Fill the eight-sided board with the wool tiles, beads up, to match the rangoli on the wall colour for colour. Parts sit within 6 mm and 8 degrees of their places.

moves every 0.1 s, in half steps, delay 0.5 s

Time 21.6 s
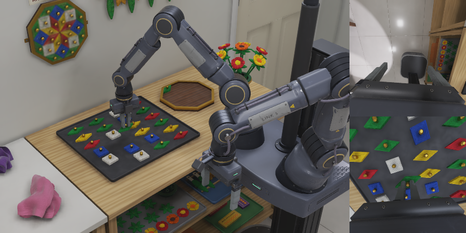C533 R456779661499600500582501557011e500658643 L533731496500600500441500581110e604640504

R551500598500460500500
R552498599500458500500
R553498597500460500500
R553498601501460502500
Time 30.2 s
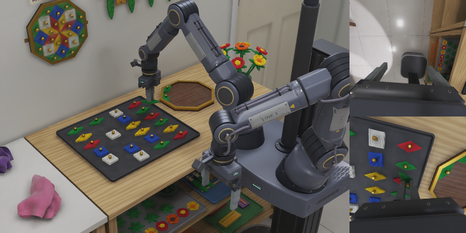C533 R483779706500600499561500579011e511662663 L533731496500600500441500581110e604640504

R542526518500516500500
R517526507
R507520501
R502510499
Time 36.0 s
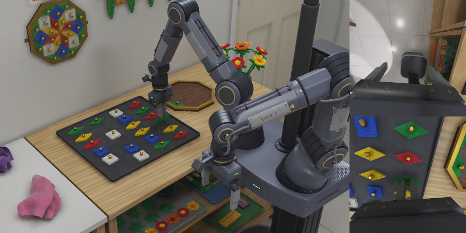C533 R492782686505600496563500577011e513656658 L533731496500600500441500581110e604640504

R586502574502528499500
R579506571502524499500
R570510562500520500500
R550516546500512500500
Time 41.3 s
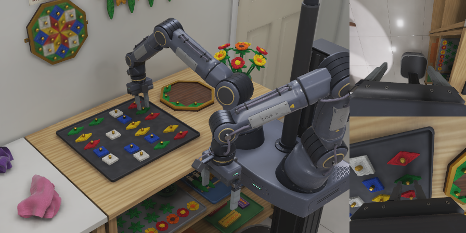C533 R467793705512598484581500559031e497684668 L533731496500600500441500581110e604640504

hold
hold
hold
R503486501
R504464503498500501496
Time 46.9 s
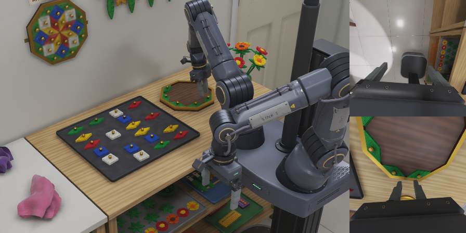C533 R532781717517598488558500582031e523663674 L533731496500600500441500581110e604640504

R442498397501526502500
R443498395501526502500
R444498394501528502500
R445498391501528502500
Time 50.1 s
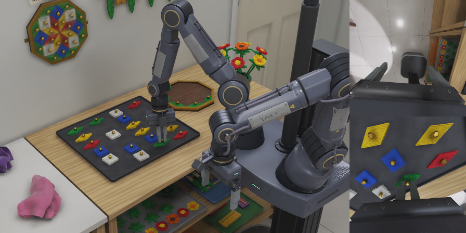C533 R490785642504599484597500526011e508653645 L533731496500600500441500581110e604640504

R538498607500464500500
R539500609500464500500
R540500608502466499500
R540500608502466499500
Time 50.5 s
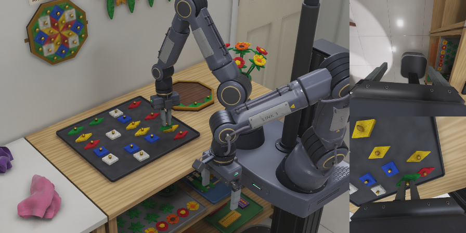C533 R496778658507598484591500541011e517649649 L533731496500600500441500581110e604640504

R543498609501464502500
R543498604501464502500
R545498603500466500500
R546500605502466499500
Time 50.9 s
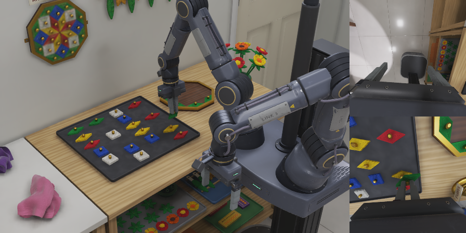C533 R505778683512598486576500565011e517652656 L533731496500600500441500581110e604640504

R547500604502466499500
R551500602501464502500
R554498600501464502500
R557498601501466502500
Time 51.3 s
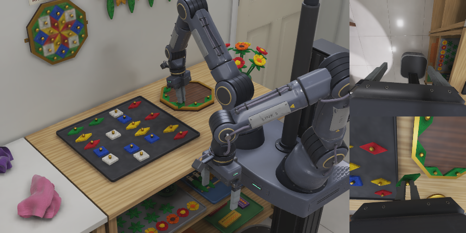C533 R513778705514598489558501582011e518657664 L533731496500600500441500581110e604640504

R561500595502466499500
R566502592502466499500
R567504582501468502500
R567510568501476502500
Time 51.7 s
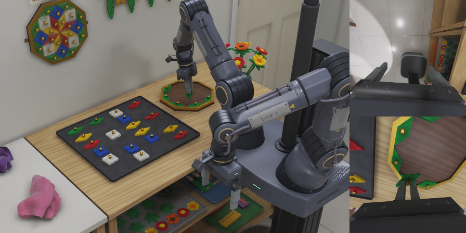C533 R524778726516598493535501594011e521664674 L533731496500600500441500581110e604640504

R553518547501484502500
R529526525
R515526510502498499500
R504518503
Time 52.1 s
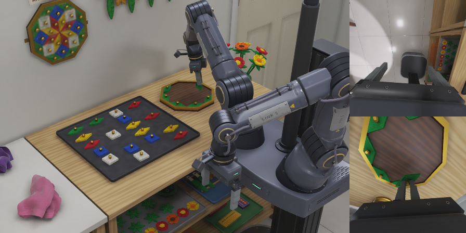C533 R537779744517599497513501599011e528672684 L533731496500600500441500581110e604640504

R501508497
hold
R502500499
hold
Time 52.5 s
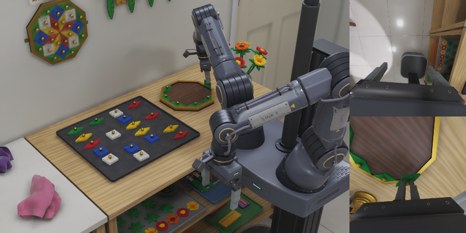C533 R543784749517599498508500600011e532678689 L533731496500600500441500581110e604640504

hold
R502510499
R502522499
R501526497500498500500
R501520497
R504514500
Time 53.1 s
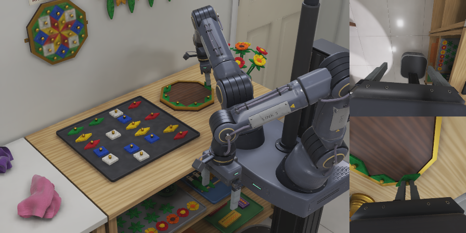C533 R543785749517599498509500600011e531678689 L533731496500600500441500581110e604640504

R505510502
R505508502
R502506499
hold
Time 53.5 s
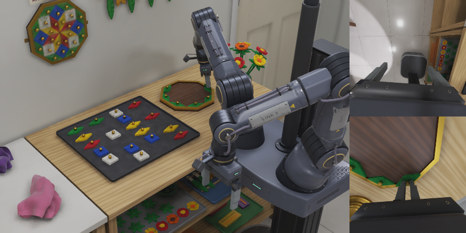C533 R543790749517598499508500600011e531681690 L533731496500600500441500581110e604640504

hold
R502500499500500500520
hold
hold
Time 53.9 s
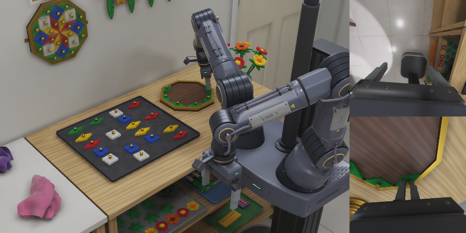C533 R544792750517599499508500600011e532683691 L533731496500600500441500581110e604640504

hold
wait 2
R502498499
hold
R499486498
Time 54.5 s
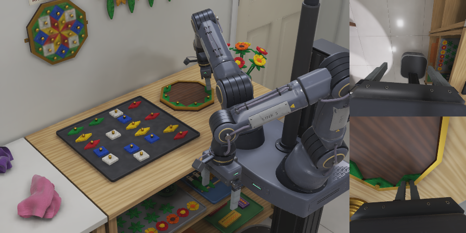C533 R544792750517598499508500600018e531683691 L533731496500600500441500581110e604640504

R498464496
R479450486
R449450469499502503500
R419462455500502504500
R405476447499502507500
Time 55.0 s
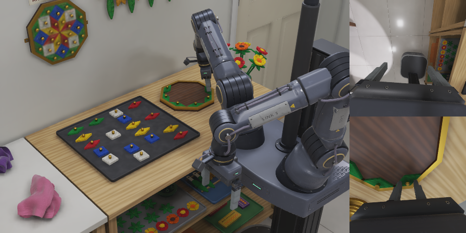C533 R544792750517598499508500600031e531682691 L533731496500600500441500581110e604640504

R401490444499500507500
R401496444500500509500
R399498444500500509500
R401498444500502509500
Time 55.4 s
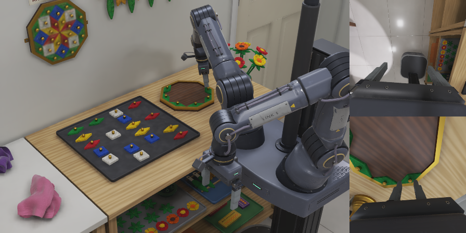C533 R537783746516599499509500600031e528674685 L533731496500600500441500581110e604640504

R400498445500502509500
R399498444500502509500
R401498444500502509500
R402498446500500509500
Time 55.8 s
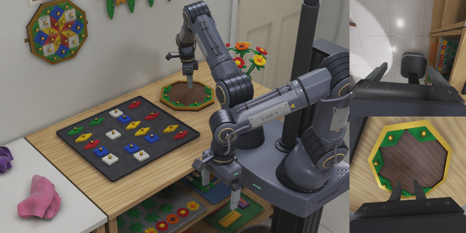C533 R516781735511599499509500600031e521669678 L533731496500600500441500581110e604640504

R402498446500500509500
R401498444500500509500
R399498444500502509500
R400498445500502509500
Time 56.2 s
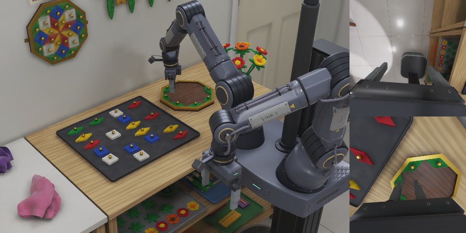C533 R492781722504600499510500599031e514667672 L533731496500600500441500581110e604640504

R402498446500502509500
R401498444502500508500
R401498444502500508500
R402498446500502509500
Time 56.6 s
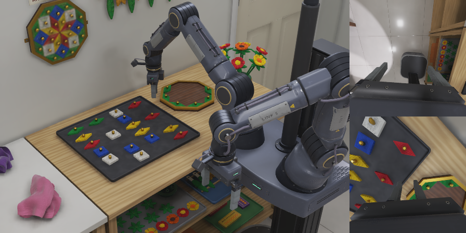C533 R471781711498600500511500599031e508668667 L533731496500600500441500581110e604640504

R400498445500502509500
R400500445500500509500
R402506446500500509500
R406514449500502509500
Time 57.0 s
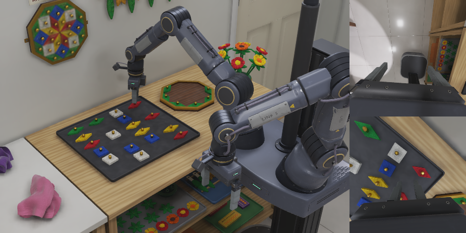C533 R453781702494600501511500599031e500671662 L533731496500600500441500581110e604640504

R421528454500502509500
R444542469502500508500
R471546484
R490538494
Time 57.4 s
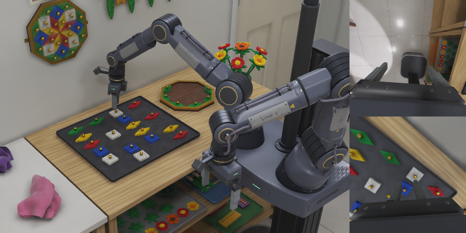C533 R431781691488599501512500599031e492678657 L533731496500600500441500581110e604640504

R499524498
hold
hold
hold
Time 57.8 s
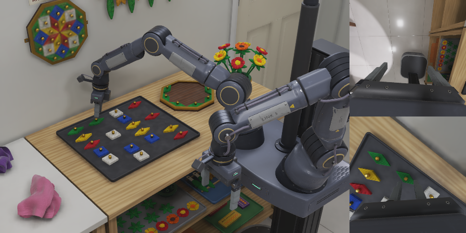C533 R416789683483599502513500599031e485688653 L533731496500600500441500581110e604640504

R503498501
R503498501500500500477
hold
hold
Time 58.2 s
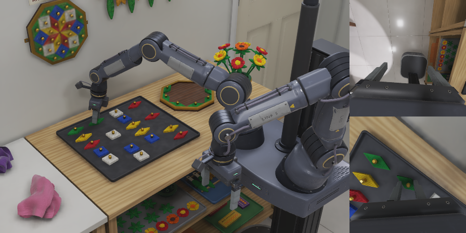C533 R415793682483599502513500599031e484690653 L533731496500600500441500581110e604640504

hold
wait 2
R502494499
R503474501500500500496
R508450507500502500500
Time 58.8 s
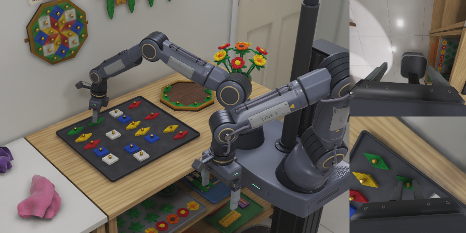C533 R415793683483599502513500599011e484691653 L533731496500600500441500581110e604640504

R524432532500506500500
R542434557498512501500
R561452578498522501500
R572472586500528500500
R579488591502530499500
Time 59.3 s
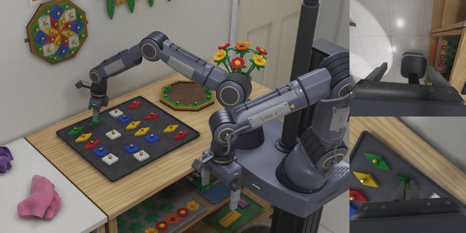C533 R415790683483599502513500599011e485687653 L533731496500600500441500581110e604640504

R581494590500530500500
R583498585500530500500
R586498583500530500500
R587498580500530500500
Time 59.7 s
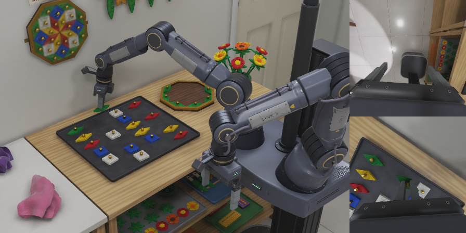C533 R425779695483598504524501597011e492679658 L533731496500600500441500581110e604640504

R591498580500530500500
R590498578500530500500
R593500575500528500500
R595498574502528499500
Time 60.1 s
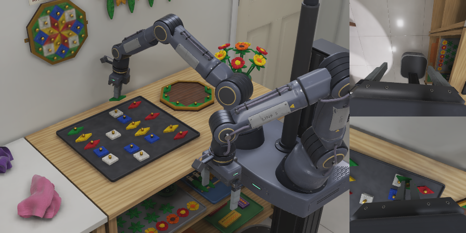C533 R442778713484599507544500590011e499676665 L533731496500600500441500581110e604640504

R596498573502530499500
R596498568500530500500
R601500568500530500500
R603498564500530500500
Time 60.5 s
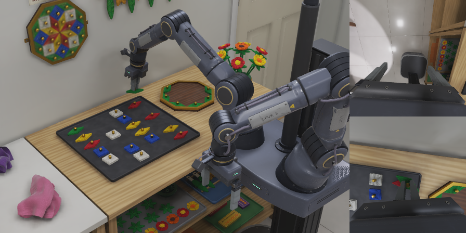C533 R462778731487599510564501576011e505675671 L533731496500600500441500581110e604640504

R603498560500530500500
R607498558500530500500
R607498554500530500500
R611500549500530500500
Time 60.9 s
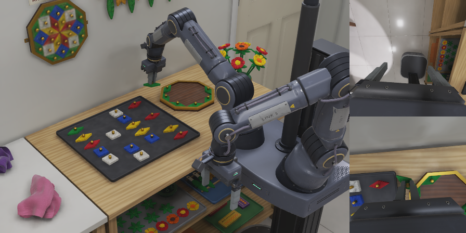C533 R480778744489599513578500563011e512676677 L533731496500600500441500581110e604640504

R611502540501530502500
R604506532503524501500
R589512522502518499500
R558522510
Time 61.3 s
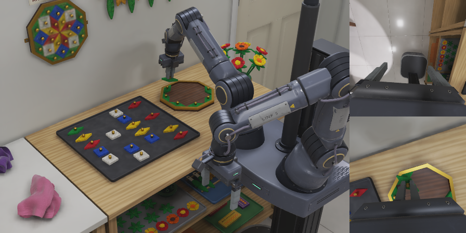C533 R501778756492599515589500545011e519678684 L533731496500600500441500581110e604640504

R530528504
R512524500500500500500
R504514500
R502504499
